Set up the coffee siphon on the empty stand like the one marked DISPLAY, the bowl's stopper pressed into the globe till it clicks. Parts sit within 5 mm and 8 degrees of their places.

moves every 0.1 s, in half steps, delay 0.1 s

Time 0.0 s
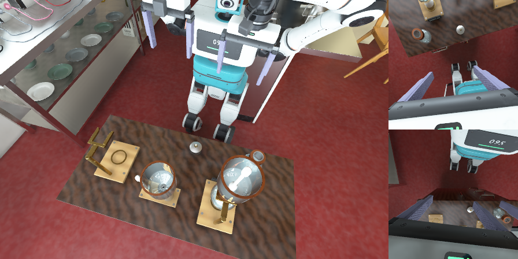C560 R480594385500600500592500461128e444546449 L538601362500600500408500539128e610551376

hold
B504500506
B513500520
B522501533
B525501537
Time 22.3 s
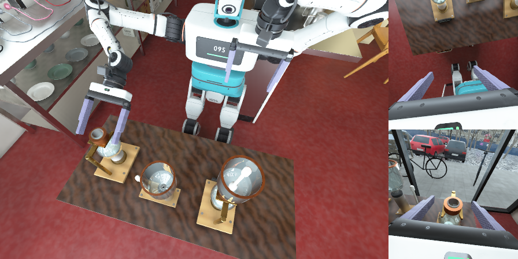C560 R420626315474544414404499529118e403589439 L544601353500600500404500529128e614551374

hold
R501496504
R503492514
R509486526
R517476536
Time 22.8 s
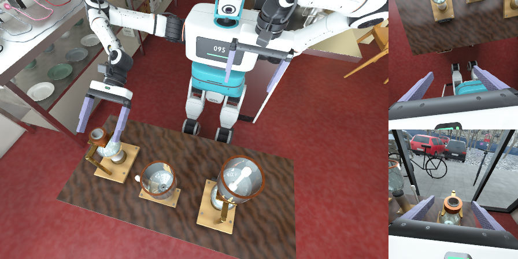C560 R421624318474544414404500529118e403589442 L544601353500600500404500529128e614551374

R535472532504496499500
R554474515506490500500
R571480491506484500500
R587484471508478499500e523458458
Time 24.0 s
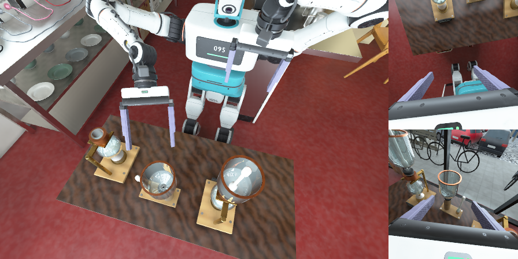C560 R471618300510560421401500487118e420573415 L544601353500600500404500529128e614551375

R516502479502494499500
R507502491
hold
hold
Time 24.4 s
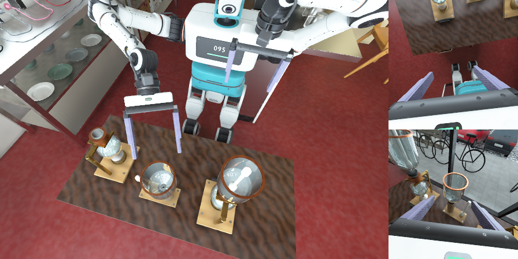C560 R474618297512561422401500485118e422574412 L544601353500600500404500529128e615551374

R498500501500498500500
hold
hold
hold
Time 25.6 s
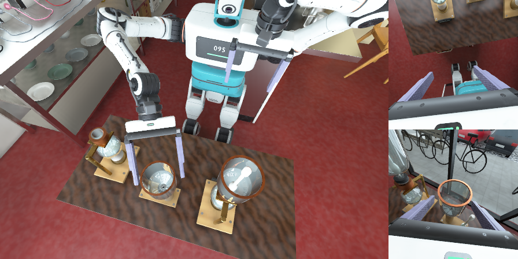C560 R477624278513561422401500484118e432580397 L544601353500600500404500529128e615551374

R502506476
R502504487
R502500493
hold
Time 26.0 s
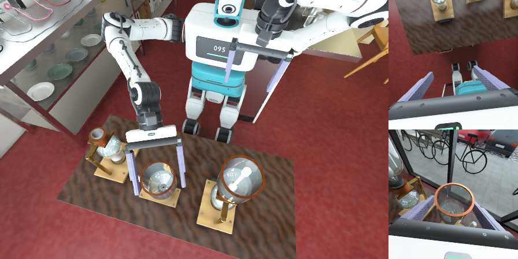C560 R477626274513560421401500484118e434581394 L544601353500600500404500529128e615551374

hold
hold
R497500499500500500460
R498500501500500500460
R500502500500500500460
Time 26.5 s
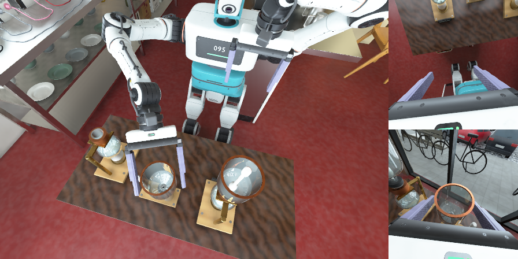C560 R477625274513560421401500484118e434582394 L544601353500600500404500529128e615551374

hold
R500500500500500500460
R500500500500500500490
R500496500500500500490
R500490500500500500490
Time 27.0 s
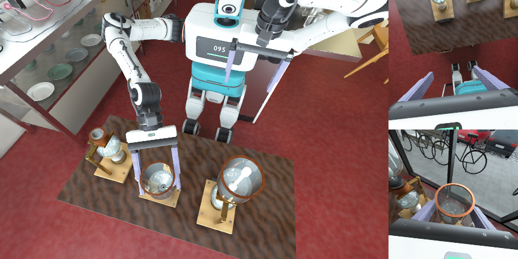C560 R477626274513560421401500484089e434582394 L544601353500600500404500529128e615551374

R500472500
R501452502
R503434501
R500420500
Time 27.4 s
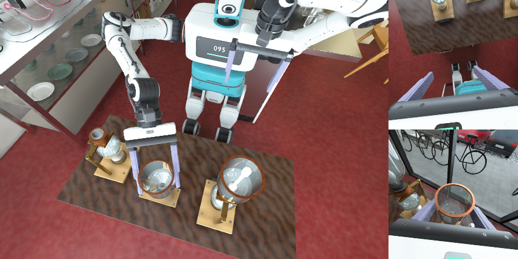C560 R477618274513561421401500484089e435579395 L544601353500600500404500529128e615551374

R499414503498502501500e518470504
R494412506498504501500e520466508
R480416516500508500500e512466515
R461424527500512500500e497466527
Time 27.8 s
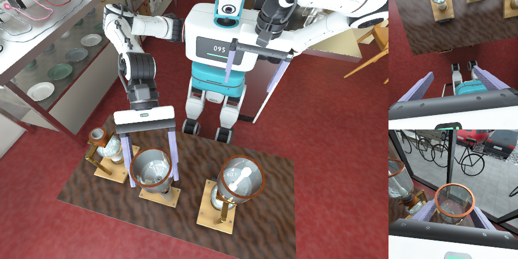C560 R476599275511560421401500486089e439572396 L544601353500600500404500529128e614551374

R442436540498518501500e483466540
R425450552498522501500e470470551
R417458559500522500500e465474555
R413464561502522499500e465478555
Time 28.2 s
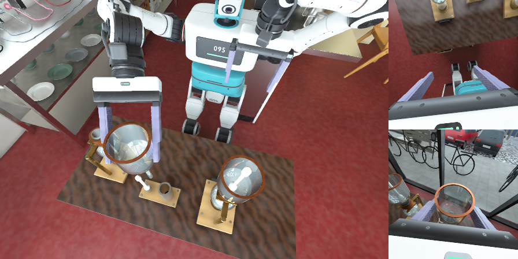C560 R462586285499560420400499500089e433566407 L544601353500600500404500529128e614551374

R413466561502524499500e468484554
R415466558500524500500e471486551
R415464558500524500500e475488549
R413462559500524500500e480490545
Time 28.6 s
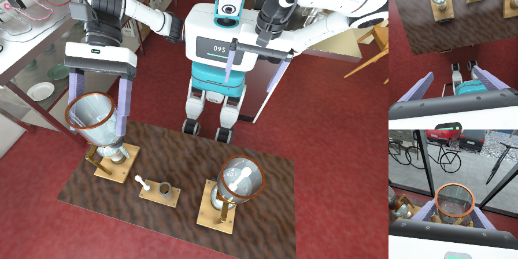C560 R442578298485560421402500518089e426562419 L544601353500600500404500529128e615551374

R413464554500522500500e485492541
R418468551500522500500
R434476541500520500500
R456488524500514500500
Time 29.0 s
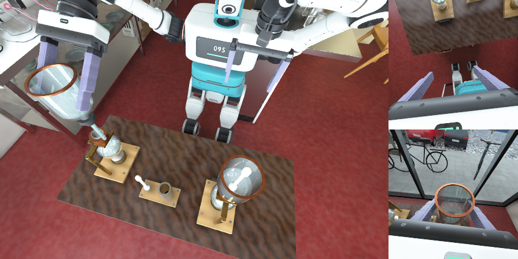C560 R424571310472560425406500535089e423562427 L544601353500600500404500529128e615551374

R477496513
R489498506500504500500
R495498504
R498498501
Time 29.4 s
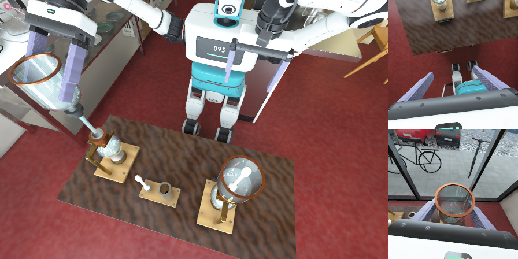C560 R419570313468560426408500540089e422562428 L544601353500600500404500529128e614551374

hold
hold
hold
R500512500
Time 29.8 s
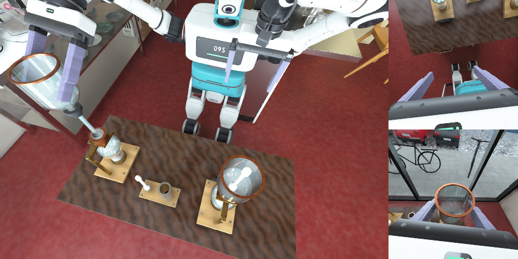C560 R418570313468560427408500540089e422562428 L544601353500600500404500529128e614551374

R501526502
R501548502e485510512
R500564500
R500574500
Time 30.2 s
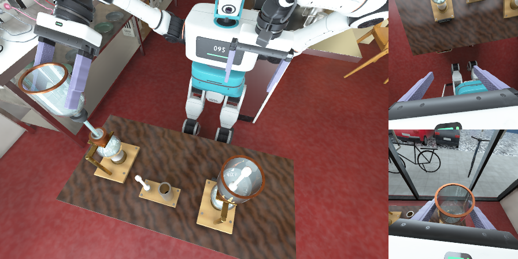C560 R419580313468560426408500540089e419565430 L544601353500600500404500529128e615551374

R501578502
R501568502
R501556502e489514504
R500544500e495506504
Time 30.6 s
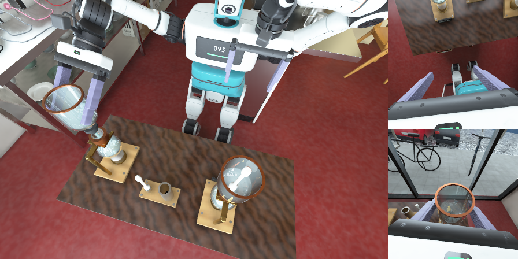C560 R418596313468560426408500540089e414570432 L544601353500600500404500529128e615551374

R500532500e494506502
R501526502502500499500
R501524502
R501522502
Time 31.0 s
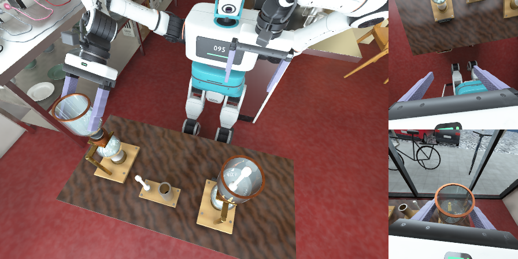C560 R419601313468560426408500540089e413571432 L544601353500600500404500529128e615551374

R500532500504500499500
R498542501
R498550501
R497554499508500497500
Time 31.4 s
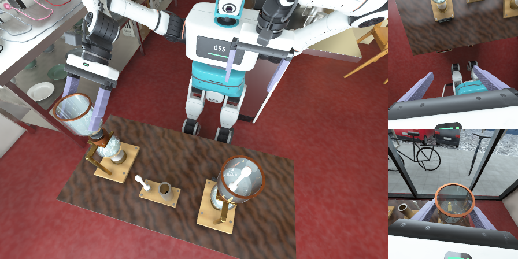C560 R419601313468558425408500540089e412572432 L545601354500600500404500529128e615551374

R497556499
R497554499
R497546499
R497534499
R497518499506500498500
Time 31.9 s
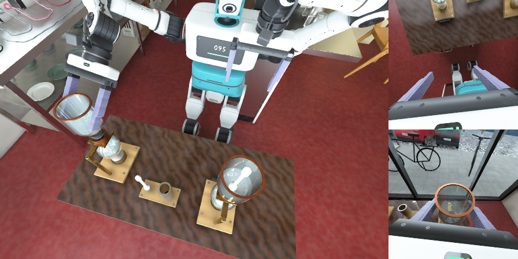C560 R419601313468559426408500540089e413572432 L545601354500600500404500529128e615551374

R500506500
R500496500
R500490500
R500488500
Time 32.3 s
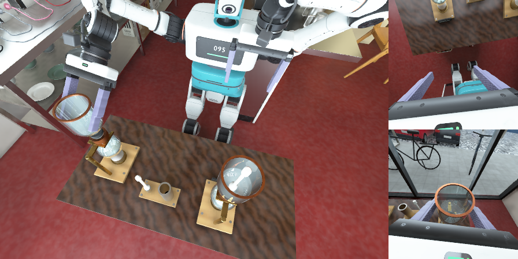C560 R419602313468561427408500540089e413572431 L544601353500600500404500529128e615551374

R500490500498500501500
hold
hold
R501500502
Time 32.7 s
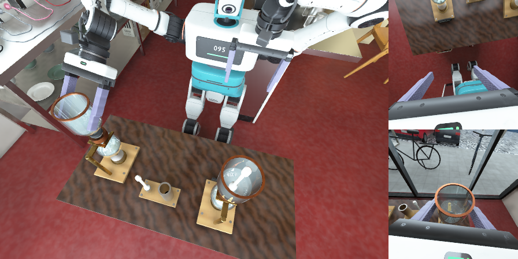C560 R418600313468560427408500540089e413571432 L544601353500600500404500529128e615551374

R503502501498500501500
R503504501
R500506500498500501500
hold
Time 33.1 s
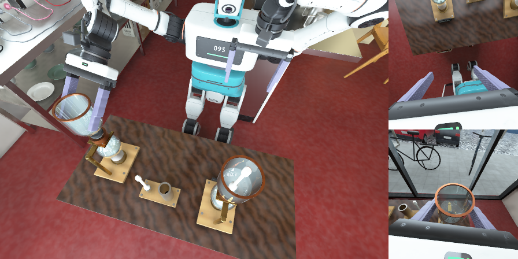C560 R419601313468559426408500540089e413572432 L544601353500600500404500529128e615551374

hold
hold
R503500501500500500529
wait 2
R500500500
hold
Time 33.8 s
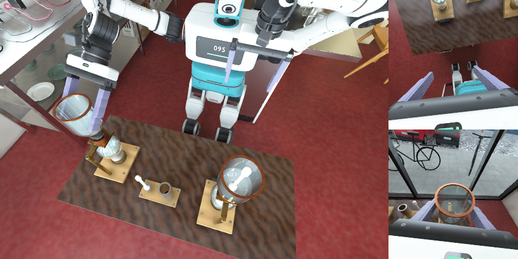C560 R419601313468559426408500540101e413572432 L544601353500600500404500529128e615551374

hold
R502500506
R506498517e501494515
R514494533
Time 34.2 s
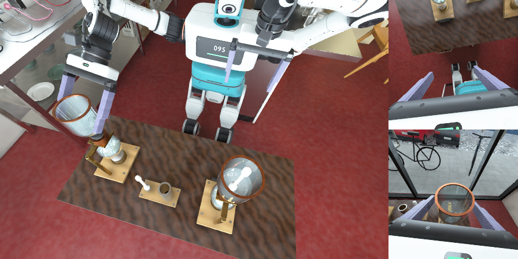C560 R419601314468559426408500540118e413572433 L544601353500600500404500529128e615551374

R523490551
R528490560
R534492560
R546506545500496500500
